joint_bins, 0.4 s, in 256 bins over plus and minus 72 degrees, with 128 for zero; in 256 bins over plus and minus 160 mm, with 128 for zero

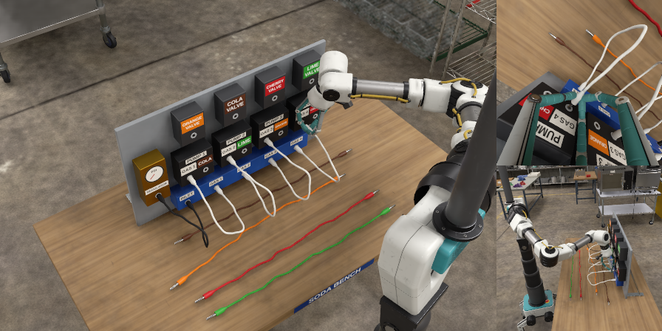R joints 50 61 -57 102 61 -80 -48, 611 -414 173, 25 -3 -97, 10 99 0, 8, tips 0 -12 199, 5 9 196, -2 8 197. Torso joints 468. Base. Camera -214 737 1492, 47 -50 -73, -73 -68 -1

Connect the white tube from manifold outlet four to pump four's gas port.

130 125 128 123 128 128 125 91 128 133 124 122 125 123 134 125 122 128 128 128 128
